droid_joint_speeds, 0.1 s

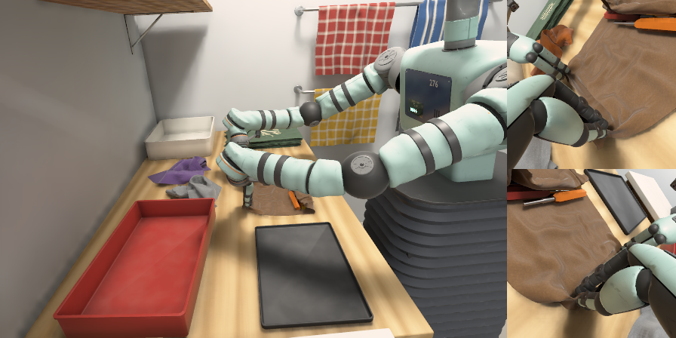R joints 57 31 -25 61 115 -108 -45, 569 -161 806, 2 0 -100, -19 98 0, 0, tips 11 36 104, 19 42 106, 3 36 104. L joints 71 15 -41 48 108 -88 -43, 577 -15 806, 2 0 -100, 16 99 0, 0, tips 12 -35 105, 18 -39 105, 4 -41 106. Torso joints 211. Base. Camera 585 715 1258, -4 -90 -43, -100 6 -5

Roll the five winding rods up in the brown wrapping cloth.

[0.06, -0.08, -0.01, -0.25, -0.03, 0.01, -0.14, 1.00, 0.000, 0.000, 0.000, 0.000, 0.000, 0.000, 0.000, 0.000, 0.000, 0.07, -0.13, 0.05, -0.37, 0.05, 0.00, -0.22, 1.00, 0.000, 0.000, 0.000, 0.000, 0.000, 0.000, 0.000, 0.000, 0.000, 0.000, 0.000, 0.000, 0.00]
